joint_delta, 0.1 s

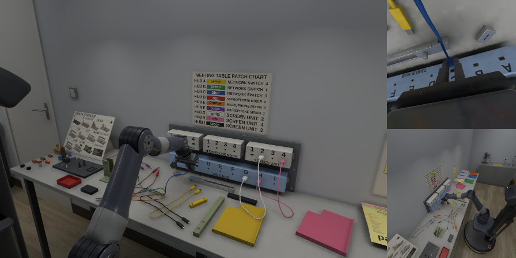R joints -4 44 61 -4 42 6, 730 41 69, 54 0 -84, 0 100 0, 15. Torso joints 337. Base. Camera -263 -494 640, 85 44 -29, 46 -89 -1

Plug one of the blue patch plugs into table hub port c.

R505508487502496494485 B500500500
